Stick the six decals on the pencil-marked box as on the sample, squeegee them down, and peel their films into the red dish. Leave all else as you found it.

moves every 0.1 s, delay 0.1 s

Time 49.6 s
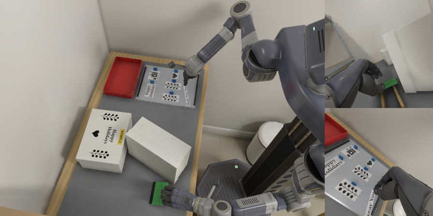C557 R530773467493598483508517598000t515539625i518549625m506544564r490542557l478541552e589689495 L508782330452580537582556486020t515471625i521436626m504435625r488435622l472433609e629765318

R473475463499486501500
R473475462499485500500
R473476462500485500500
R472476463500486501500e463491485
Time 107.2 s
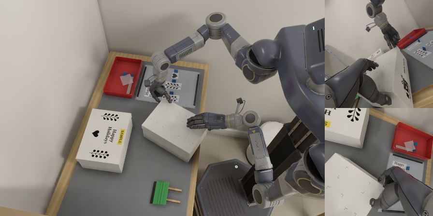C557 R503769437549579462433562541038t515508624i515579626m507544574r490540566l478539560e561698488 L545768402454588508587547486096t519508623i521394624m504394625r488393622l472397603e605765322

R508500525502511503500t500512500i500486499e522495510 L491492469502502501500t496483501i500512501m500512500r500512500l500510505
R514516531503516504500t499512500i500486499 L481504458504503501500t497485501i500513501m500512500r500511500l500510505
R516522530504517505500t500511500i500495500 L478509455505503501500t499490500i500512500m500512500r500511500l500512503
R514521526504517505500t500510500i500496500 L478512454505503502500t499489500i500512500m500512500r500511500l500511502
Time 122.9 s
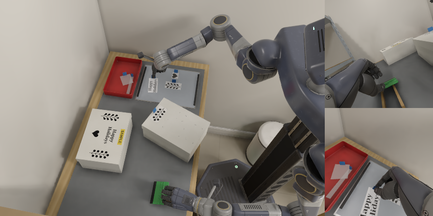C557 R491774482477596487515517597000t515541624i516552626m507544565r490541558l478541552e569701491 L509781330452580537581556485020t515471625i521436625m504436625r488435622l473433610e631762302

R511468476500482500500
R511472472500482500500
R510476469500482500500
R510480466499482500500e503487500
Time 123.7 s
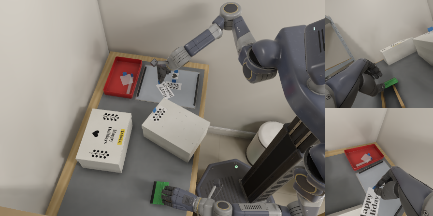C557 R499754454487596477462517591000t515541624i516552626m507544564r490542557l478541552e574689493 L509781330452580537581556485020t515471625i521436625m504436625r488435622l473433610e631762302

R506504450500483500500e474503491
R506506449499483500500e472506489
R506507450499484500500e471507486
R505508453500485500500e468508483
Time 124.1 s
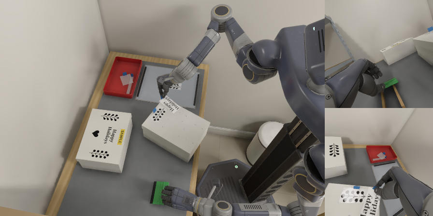C557 R502756430495596474437517576000t515541624i516552626m507544564r490542557l478541552e560691488 L509781330452580537581556485020t515471625i521436625m504436625r488435622l473433610e631762302

R504509458500487500500e470509482
R501510469499492500500e478509486
R499510482
R500506492
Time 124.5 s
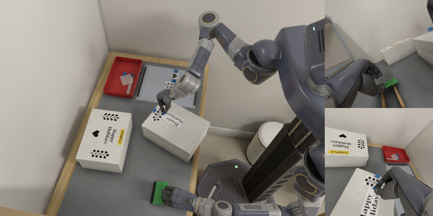C557 R503761414499596473426518565000t515541624i516552626m507544564r490542557l478541552e550695482 L509781330452580537581556485020t515471625i521436625m504436625r488435622l473433610e631762302

R501502498500500500500
hold
hold
R501500496501501501500
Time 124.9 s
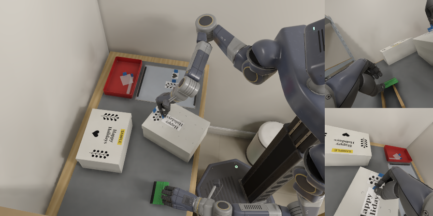C557 R503762413499596473426518565000t515541624i516552626m507544564r490542557l478541552e549695481 L509781330452580537581556485020t515471625i521436625m504436625r488435622l473433610e631762302

R501502492501501502500
R501504490
R502505490
R502506494
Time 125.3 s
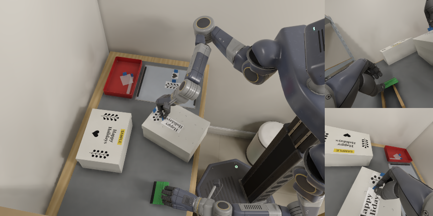C557 R502763410498597474427516566000t515541624i516552626m507544564r490542557l478541552e547697479 L509781330452580537581556485020t515471625i521436625m504436625r488435622l473433610e631762302

R502506497
R502506498
R502506499
hold
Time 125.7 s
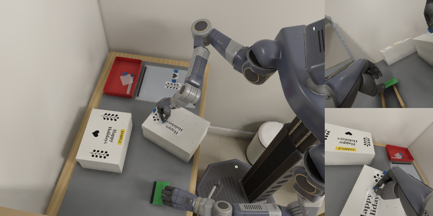C557 R503766408497597474427516566000t515541624i516552626m507544564r490542557l478541552e545699477 L509781330452580537581556485020t515471625i521436625m504436625r488435622l473433610e631762302

hold
hold
Rt501506498i501494498
R502502500t500502499i500498499
Rt500499500i500501500
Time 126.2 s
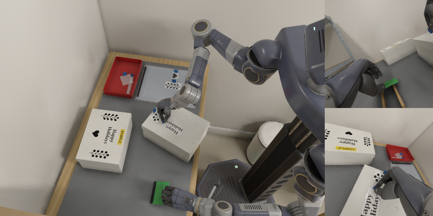C557 R503766408497596474427516566000t515541624i516552626m507544564r490542557l478541552e545699478 L509781330452580537581556485020t515471625i521436625m504436625r488435622l473433610e631762302

Rt500498500i500502500
Rt500497500i500503500
Rt500496500i499504500
Rt500492500i499508500m500499504r500499504l501498502
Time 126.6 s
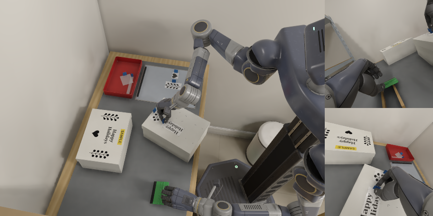C557 R503767408498597474427516566000t515538624i516554626m507544564r490542557l478541552e545700477 L509781330452580537581556485020t515471625i521436625m504436625r488435622l473433610e631762302

Rt500495500m500500504l501498503
Rl501498503
Rm500500502r500500502l500500505
Rm500500502r500500502
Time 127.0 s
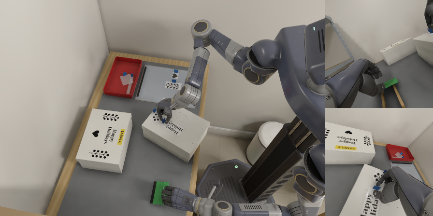C557 R503767408498597474427516566005t515533624i516561626m507544568r490541561l479539555e545700477 L509781330452580537581556485020t515471625i521436625m504436625r488435622l473433610e631762302

Rm500500502
Rm500500502r500500502l500500502
Rm500500502r500500502
Rm500500502
Rm500500502r500500502
R501497500m499500502r500499501
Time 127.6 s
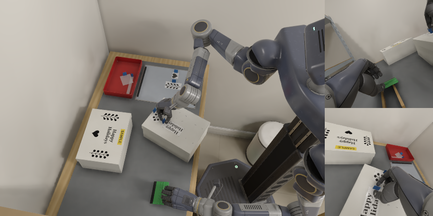C557 R503767408498597474427516566005t515532624i516562626m507544572r490541565l478539560e545700477 L509781330452580537581556485020t515471625i521436625m504436625r488435622l473433610e631762302

R501491502r500499501e500491501
R502486505t500498500i500501500m500500502
R504487513500503500500m500500501
R506490523500505500500
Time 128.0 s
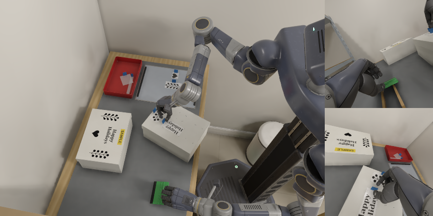C557 R503762411497597474428516567007t515531624i516562626m506544574r490540566l478539560e547696480 L509781330452580537581556485020t515471625i521436625m504436625r488435622l473433610e631763302

R508495535500508500500
R509498544500510499500e536493522
R510500548501511499500e539492521
R511502549501512499500e539492517
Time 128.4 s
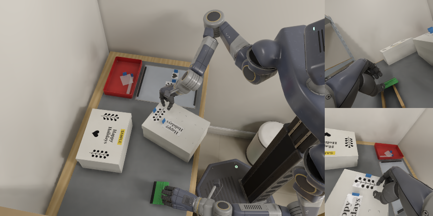C557 R507761429495597475438516577007t515531624i516563626m506544574r490540566l478539560e563693489 L509781330452580537581556485020t515471625i521436625m504436625r488435622l473433610e631762302

R510504548500513499500e540494515
R510506548500514499500e537498510
R510510547501515499500e533501508
R510513546501516499500e529502506
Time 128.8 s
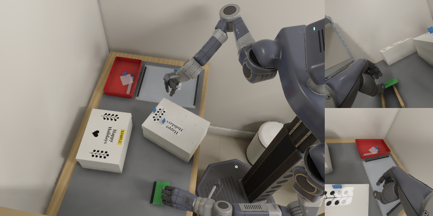C557 R511765451491597477456517588007t515531624i516563626m506544574r490540566l478539560e580692494 L509781330452580537581556485020t515471625i521436625m504436625r488435622l473433610e631762302

R509515545500516499500e526503504
R509516545500517499500e522506502
R510518544501517499500e518508501
R510518544501517499500e517508501
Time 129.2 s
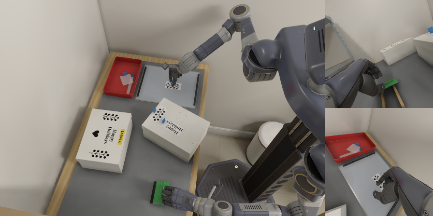C557 R514771468487597479477518596007t515531624i516563626m506544574r490540566l478539560e588693495 L509781330452580537581556485020t515471625i521436625m504436625r488435622l473433610e631762302

R509517544500517499500e513507500
R509517545500517499500e509508499
R510518544500518499500e507510499
R510518543500517499500e506510499
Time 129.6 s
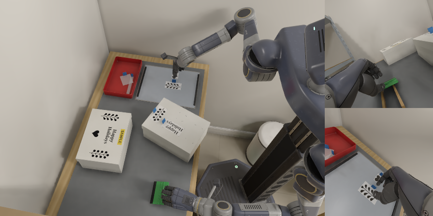C557 R519780491484597483506518598007t515531624i516563626m506544574r490540566l478539560e595698495 L509781330452580537581556485020t515471625i521436625m504436625r488435622l473433610e631762302

R509517541501516499500e502510499
R508514538501515499500e499509499
R506510528500511499500e498507499
R504506517500507500500e498505499
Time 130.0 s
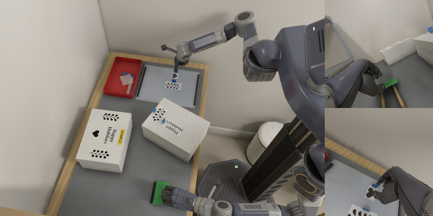C557 R522787507482597486527518594007t515531624i516563626m506544574r490540566l478539560e595702494 L509781330452580537581556485020t515471625i521436625m504436625r488435622l473433610e631763302

R503503508501504500500
hold
hold
hold
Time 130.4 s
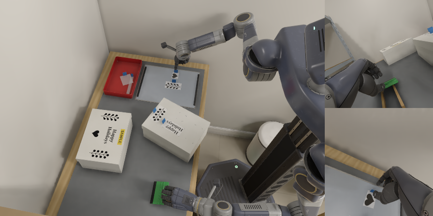C557 R522788510482598488531518593007t515531624i516563626m506544574r490540566l478539560e595703494 L509781330452580537581556485020t515471625i521436625m504436625r488435622l473433610e631762302

hold
R501504497t500501500i500498500
R501510495t500502500i500499500
R501512494
R501510496
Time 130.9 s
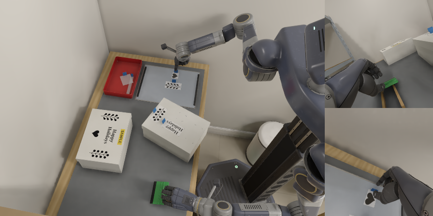C557 R522791508482598488531518594006t515532624i516562626m506544574r490540566l478539560e594705494 L509781330452580537581556485020t515471625i521436625m504436625r488435622l473433610e631762302

R501505497
R501501499
hold
Rt500504500i500495500
Rt500505500i500494500
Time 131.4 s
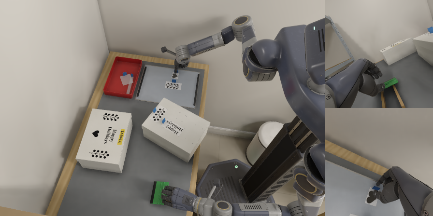C557 R522794508482598488531518594005t515532624i516562626m506544574r490540566l478539560e594706494 L509781330452580537581556485020t515471625i521436625m504436625r488435622l473433610e631762302

Rt500505500i500494500
Rt500505500i501493500
Rt500505500i501494500
Rt500505500
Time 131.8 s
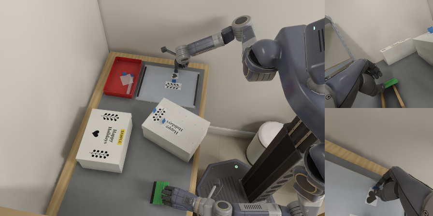C557 R522794508482598488531517594000t515538625i516555626m506544574r490540566l478539560e594706494 L509781330452580537581556485020t515471625i521436625m504436625r488435622l473433610e631762302

Rt500502499i500496499
Rt501506497i501493497m500500498r500500498l500500498
Rt501507497i501492497m500500497r500500497l501500497
Rt501509497i501492497m500500497
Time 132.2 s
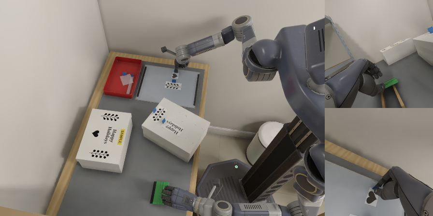C557 R522794508482598488531517594000t515540624i517551625m506544573r490540565l478539559e594706494 L509781330452580537581556485020t515471625i521436625m504436625r488435622l473433610e631762302

Rm500500497r500500497l501501497
R501498499m500500497r500500497
R501495499t501507498m500500497l500500498
R501491499m500500497r500500497l500500498
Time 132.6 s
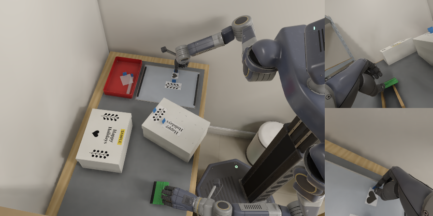C557 R522793508482598488531518594000t515540624i517552626m506544569r491540561l479540555e594706494 L509781330452580537581556485020t515471625i521436625m504436625r488435622l473433610e631762302

R501483499500499500500e502490502
R500476497500498500500t501508498m500500497r499501498l500501498e503484503
R496471486500494500500e502481503
R490469474500489500500e497483502
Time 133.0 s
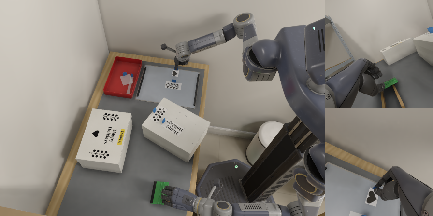C557 R522785507482598487528517594000t515540624i517552626m506544566r490540559l479540553e595700495 L509781330452580537581556485020t515471625i521436625m504436625r488435622l473433610e631762302

R486470466500485500500m500501499r500501499l500501499e495483502
R484472461500483500500e490486501
R484473460500483500500e488485501
R485475460500483500500e488486501
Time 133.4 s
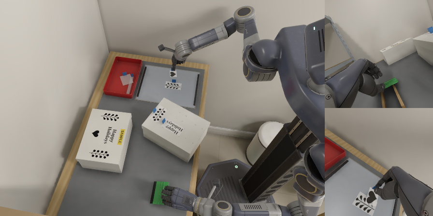C557 R515773491485598484506517598000t515541624i517552626m506545565r490541558l478542552e591693495 L509781330452580537581556485020t515471625i521436625m504436625r488435622l473433610e631762302

R488477459499482500500e488488499
R491479459499482500500e488488499
R495482458500483500500
R499486457500483500500
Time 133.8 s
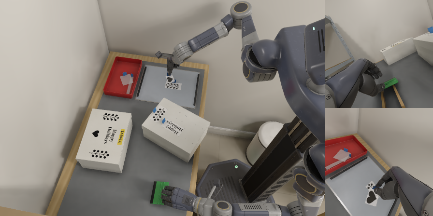C557 R510764476490598480483518597000t515541624i517552626m506545565r490541557l478542552e587689495 L509781330452580537581556485020t515471625i521436625m504436625r488435622l473433610e631763302

R502489457500482501500e489495498
R505491457500482501500e489496498
R509494456499482500500e487497497
R512497455499483500500e484499496
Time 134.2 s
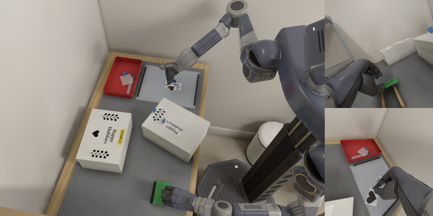C557 R511759455496598479455517587000t515541624i517552626m506545565r490541557l478542552e580686494 L509781330452580537581556485020t515471625i521436625m504436625r488435622l473433610e631762302

R513499455500483500500e482501497
R514500455500483500500e479505495
R513501457500484500500e475505493
R511504461499486500500e474506491
